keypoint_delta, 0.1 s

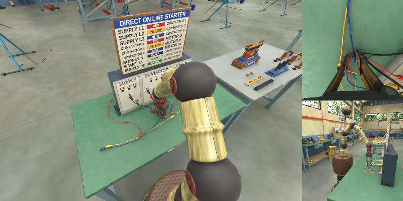R 87 774 590, 14 98 16, -75 0 66, 22. Base. Head -25 46. Camera 803, 0 72 69, 100 0 0

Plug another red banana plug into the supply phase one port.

R496478499507499491496500501 B500500500
